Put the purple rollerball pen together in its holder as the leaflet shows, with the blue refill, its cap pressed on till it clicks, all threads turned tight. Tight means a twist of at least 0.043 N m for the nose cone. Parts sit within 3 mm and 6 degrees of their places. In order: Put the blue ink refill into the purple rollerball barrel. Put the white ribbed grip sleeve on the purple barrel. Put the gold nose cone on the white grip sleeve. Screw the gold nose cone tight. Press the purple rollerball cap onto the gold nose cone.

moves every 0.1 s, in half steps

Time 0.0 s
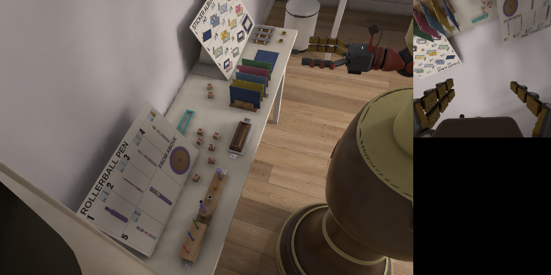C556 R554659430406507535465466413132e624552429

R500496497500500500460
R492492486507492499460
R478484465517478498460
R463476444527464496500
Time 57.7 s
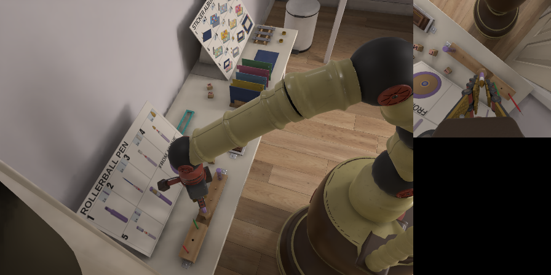C556 R468717341500600500534500406017e560594343

hold
hold
hold
hold
hold
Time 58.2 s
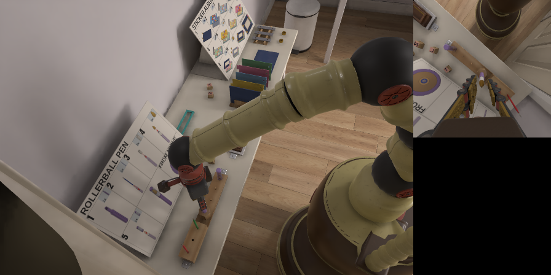C556 R468717340500600500537500407028e560594343

R504474502500480500504
R504450502501458501500
R506442506501436501500
R512452510501418501500
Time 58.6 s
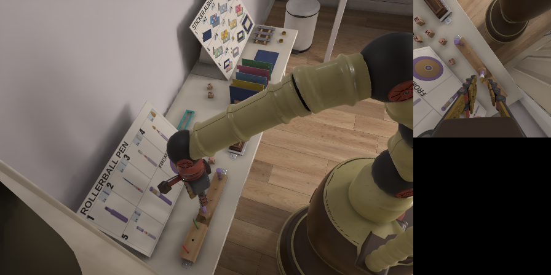C556 R469709341499600500562500421029e564592343

R518468522501410501500
R523478530503408503500
R527492535504408504500
R530502535506408506500
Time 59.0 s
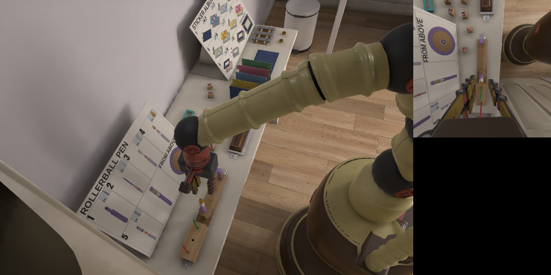C556 R473705347497600500597503477032e571589345

R530512535506408506500
R527516535508408506500
R527518535511408509500
R527516535512408510500
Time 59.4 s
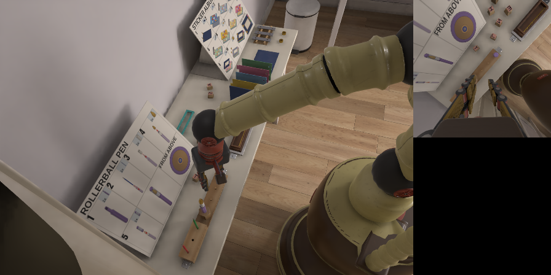C556 R478709354491600501590508544032e577588347

R527516535514408509500
R527516535517410509500
R527516535521410510500
R527518535521416513500
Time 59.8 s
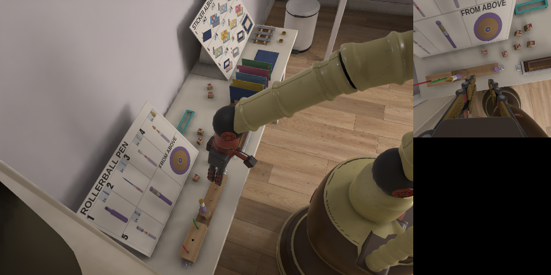C556 R484713361482598503542505591032e584587347

R529536547519450523500
R527558557515488530500
R512564547511504529500
R494562528507506521500
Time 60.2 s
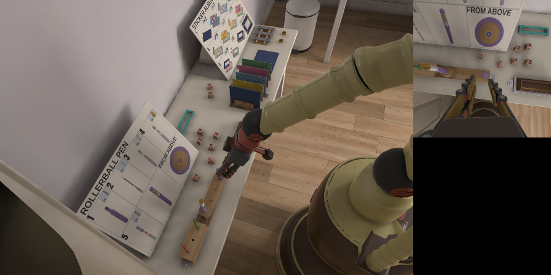C556 R488724371464593508522500598032e589588348

R486550514503504511500
R487536507
R493514504
hold
